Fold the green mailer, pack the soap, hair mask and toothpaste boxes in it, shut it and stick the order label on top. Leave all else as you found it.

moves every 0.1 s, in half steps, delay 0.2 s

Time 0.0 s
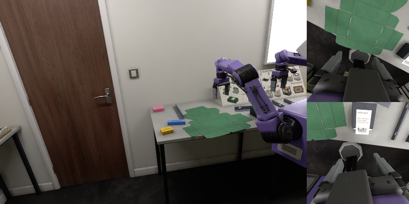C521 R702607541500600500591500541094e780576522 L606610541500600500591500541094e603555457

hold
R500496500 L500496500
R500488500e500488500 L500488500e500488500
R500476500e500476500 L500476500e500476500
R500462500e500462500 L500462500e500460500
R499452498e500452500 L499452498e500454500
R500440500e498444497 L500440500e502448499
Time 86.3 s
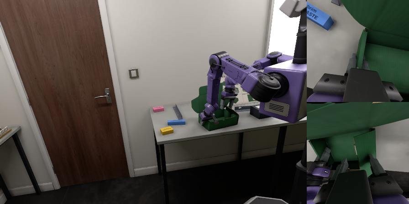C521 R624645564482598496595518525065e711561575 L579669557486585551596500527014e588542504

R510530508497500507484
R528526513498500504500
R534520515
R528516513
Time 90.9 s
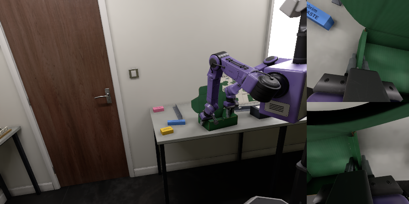C521 R635665567499600501597501526015e708569575 L579669557486585550596500527014e588543504

R498500504
R497498502501500497495
hold
hold
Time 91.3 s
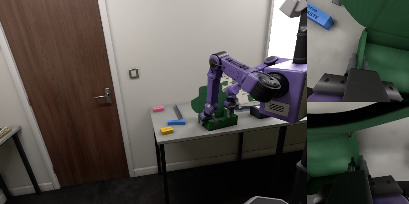C521 R635665567499600501597501526013e708569575 L579669557486585551596500527014e588542504

hold
hold
hold
R494504509515500504510
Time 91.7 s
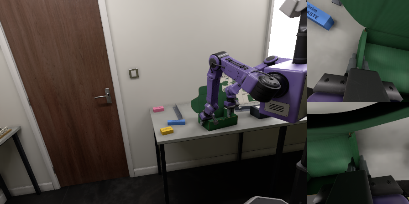C521 R635664567500600501597500526013e708568575 L579669557486585551596500527014e587542504

R492508513530500509500e492488498
R492510517543500510500
R494512516546500510500
R495512518544500511500
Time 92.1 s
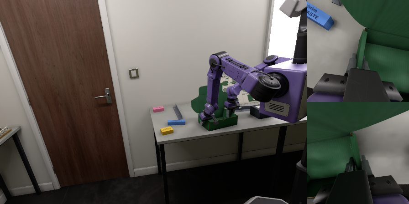C521 R635665568496599512597500526023e707567575 L579669557486585551596500527014e588542504

R495510518545500513492e469496490
R495510518545500513500e469506490
R497510517543500510500e469512490
R496514515529500507500e472516490
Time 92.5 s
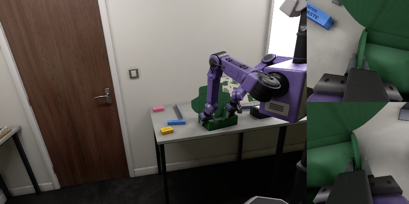C521 R634666570489592538597500526018e702564573 L579669557486585550596500527014e588542504

R496518512514502503491
hold
R496516508501502497497
hold
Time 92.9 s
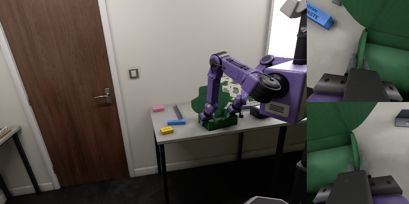C521 R634666571485583553597501526013e698566572 L579669557485585550596500528014e588543504

R496518508
R496522508499500498508
R496526508
R494528506
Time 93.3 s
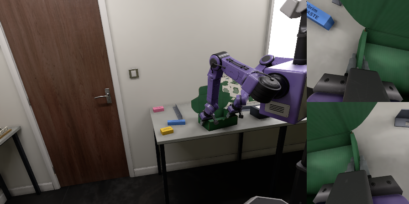C521 R634667572485583554597500526015e698566572 L579669557485585550596500528014e588543504

R494532506
R496534508
R496534508
R496534508
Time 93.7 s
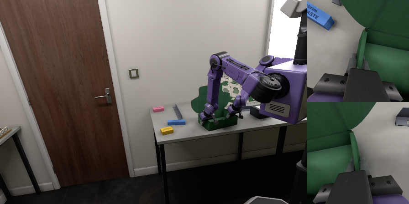C521 R634668571486584552597500526015e698567572 L579669557485585550596500528014e588543504

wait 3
R494532509
R494534509
hold
hold
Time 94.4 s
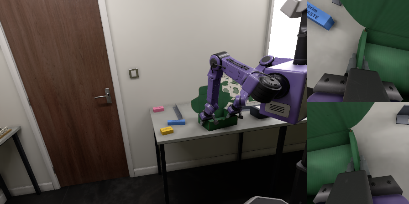C521 R634669571486585551597500525015e698567571 L579669557485585551596500528014e588543504

R495534511
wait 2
R497524509
R497514509
R497506509
R497498509
hold
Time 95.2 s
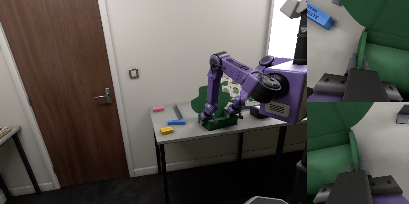C521 R634669571486585551597500525015e698567572 L579669557485585551596500528014e588543504

R496500508506498501490
R494504506503500501494
R496504508503500501497 L501522504
hold
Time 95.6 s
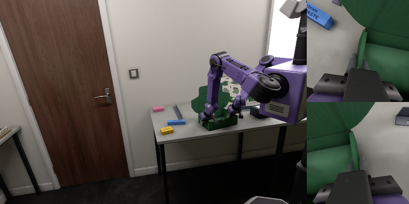C521 R634668572486584552597500526013e698566572 L579669557485585551596500528014e588543503

R494504506503500501496
R497510507502500499509
R498516508
R500522507 L501522504
R501528509
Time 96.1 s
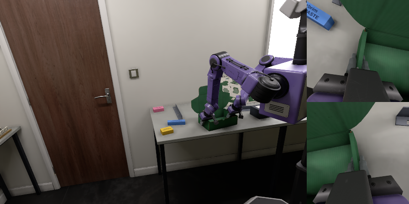C521 R634668572486584552597500526013e698566571 L579669557485585551596500528014e588543504

R503532508
R504534509e500526500 Le492518506
R504534509
R502534511
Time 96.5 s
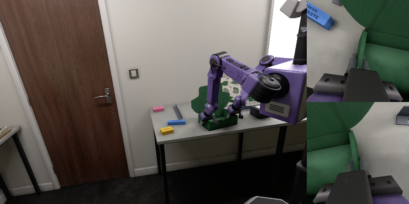C521 R634669572486584552597500526014e698567572 L579669557485585551596500528014e588543504

R502534511
hold
hold
R503532512
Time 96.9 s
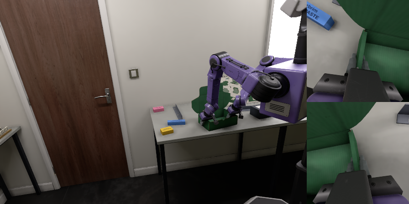C521 R634669571486585550597501526014e699567572 L579669557485585551596500528014e588543504

hold
hold
R498512511508500502512 L500508507506502501512
R494490509507500500500 L500494507503504501500
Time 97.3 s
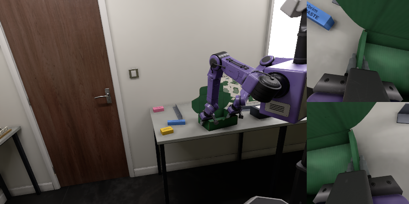C521 R634669571486586550597501526014e699567572 L579669557485585551596500528014e588543504

R496466501493500497500 L502470499491504497500
R501444490478500493500e526460507 L503448486474502493500
R509430474464500490500e543452510 L505430472463500491500
R514428467459500489509e547458509 L508426466457500490509
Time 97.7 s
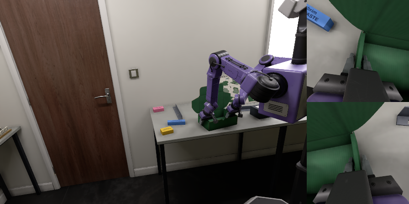C521 R634665571488588545597500526026e701563572 L579665557488588545597500526026e590537502

R522430468456500489500e554466509 L499430462456500489500
R531436474453500488515e564474510 L483438461453500488515
R543446481453500488500e572482510 L465448459455500487500
R552456484456500489500e570492508 L459458460458500487500
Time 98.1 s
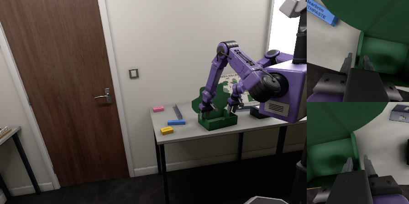C521 R638652566494597522597500526050e710556574 L579652550494598521597500526050e598527499

R541472489470500491500 L467472469470500491500
R524486493482500495500 L482486481482500495500
hold
R502500499
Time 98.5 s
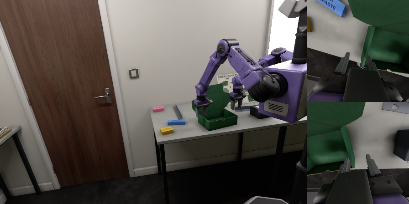C521 R644646564499600502597500526050e719555575 L573646545500600502597500526050e597525497

hold
L500500500
hold
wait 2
R502500499
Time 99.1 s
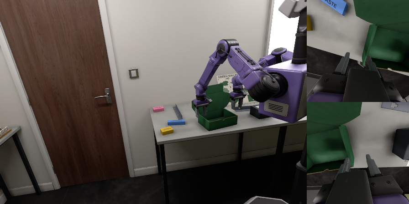C521 R645646564500600500597500526050e720555575 L573646545500600500597500526050e597525498

R503500498 L501500497
R505500497 L502500496
hold
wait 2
L481500472498472504506
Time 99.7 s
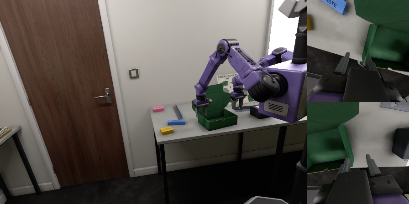C521 R646646563500600500597500526050e721555575 L573646544500600501597500526050e597525497

L460500448498444508511
L429500437499422513500
L410500449501420512506
L392500476502420513500
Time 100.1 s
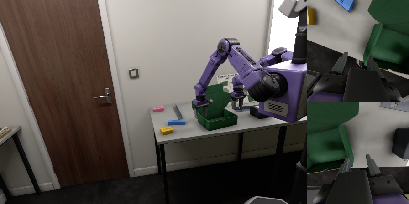C521 R646646564500600500597500526050e721555575 L570646541498600500592502539061e598524497

L382500500503420512503
L376500521505420514500
L378500530506420513500
L380500533507420514500
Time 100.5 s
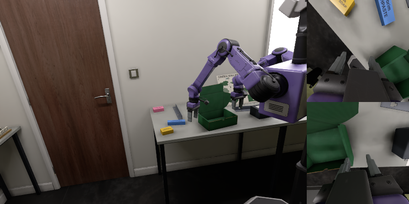C521 R646646563500600501597500526050e721555575 L550646535490600498557507582070e596529500

L381502534508420516500
L384512532511420517500
L392524529511424517500
L410540520511440512500
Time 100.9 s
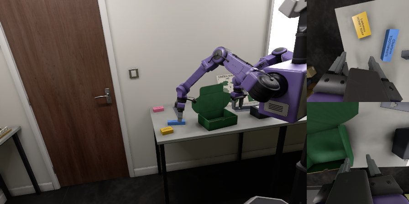C521 R646646563500600501597500526050e721555575 L529646541484599495510507599070e590542505

L434550513507460510500
L460542505504480507500
L481524503
L494508502
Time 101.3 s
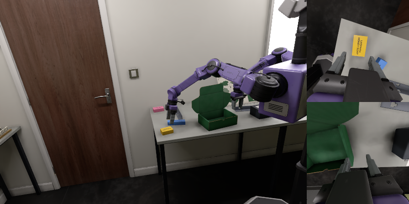C521 R646646563500600500597500526050e721555575 L514652544480598494476502597070e584554505

hold
hold
hold
hold
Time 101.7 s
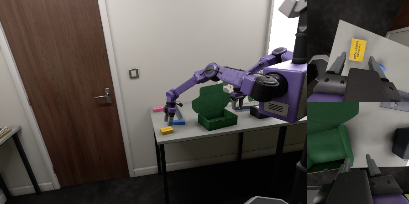C521 R646646563500600500597500526050e721555575 L512655545478597494473500596070e582558505

L496518498
L492536496500498500503
L488554493
L487560495
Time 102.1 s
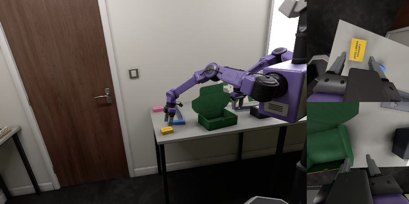C521 R646646563500600500597500526050e721555575 L512656544478597494473500596070e581560505

L487560495
L488552496
L491532497
hold
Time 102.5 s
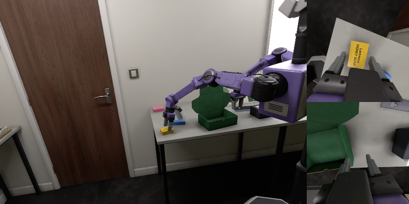C521 R646646563500600500597500526050e721555575 L510667544478597493473500596073e578570503

L500502500
L502500499500498500497
hold
L500500500500500500497
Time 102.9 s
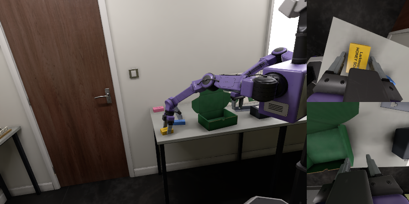C521 R646646563500600500597500526050e721555575 L509670543478597494473500596073e577572503

hold
L500500500500500500497
hold
L500500500500500500497
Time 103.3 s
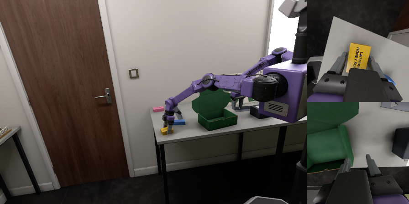C521 R646646563500600500597500526050e721555575 L509670543478597493472500596064e577572503

hold
L500500500500500500497
hold
L500498500500500500497
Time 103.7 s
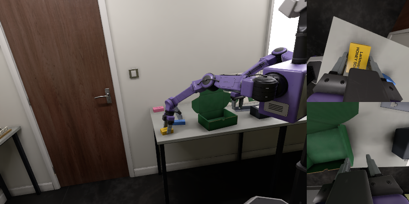C521 R646646563500600500597500526050e721555575 L509670543478597493472500596058e577572503

hold
L500498500500500500497
hold
hold
